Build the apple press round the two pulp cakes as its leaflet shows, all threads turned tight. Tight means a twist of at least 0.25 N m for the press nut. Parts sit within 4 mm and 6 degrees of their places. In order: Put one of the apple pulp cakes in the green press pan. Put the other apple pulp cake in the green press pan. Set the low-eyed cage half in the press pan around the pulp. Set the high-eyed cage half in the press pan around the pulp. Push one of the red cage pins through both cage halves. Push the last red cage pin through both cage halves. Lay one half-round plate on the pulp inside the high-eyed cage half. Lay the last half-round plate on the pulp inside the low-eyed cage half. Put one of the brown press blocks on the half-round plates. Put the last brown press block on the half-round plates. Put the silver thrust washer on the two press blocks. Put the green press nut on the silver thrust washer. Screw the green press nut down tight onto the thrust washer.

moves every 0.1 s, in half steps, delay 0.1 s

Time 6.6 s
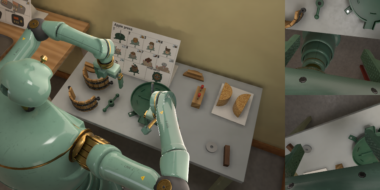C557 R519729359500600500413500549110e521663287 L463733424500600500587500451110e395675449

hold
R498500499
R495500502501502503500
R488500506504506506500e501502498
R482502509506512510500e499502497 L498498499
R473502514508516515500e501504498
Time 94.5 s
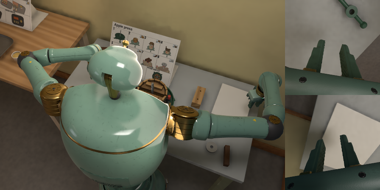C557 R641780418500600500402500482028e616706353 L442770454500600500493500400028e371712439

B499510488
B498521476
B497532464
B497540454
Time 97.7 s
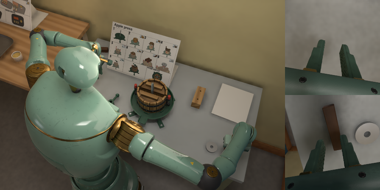C557 R606794363500600500402500521028e558721312 L436785473500600500454500411028e366725491

R500518513500500500514
R500536524
R499548526
R499552520
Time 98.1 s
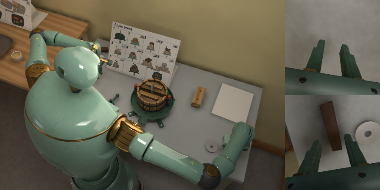C557 R606800366500600500402500521042e559727316 L436785473500600500455500411028e366725491

R499546511
R501534503
R500518500
hold
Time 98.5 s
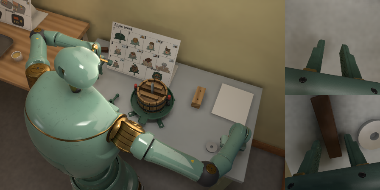C557 R607809368500600500402500521042e559731319 L437785473500600500454500411028e366725491

hold
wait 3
R499498497
hold
hold
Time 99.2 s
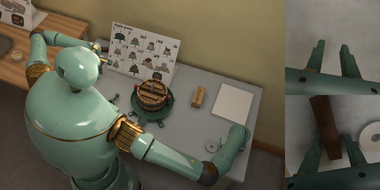C557 R607809368500600500402500521042e559731318 L436785473500600500455500411028e366725491

hold
R498500499500500500460 L500500500500500500514
R498500499500500500460
R501500498500500500469
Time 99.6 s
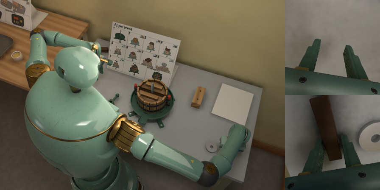C557 R606809368500600500402500521023e559731318 L437785473500600500455500411042e366725491

hold
R497482501 L498500514500498500500
R493450505 L493504543500494500500
R474426521 L489510574500488500500
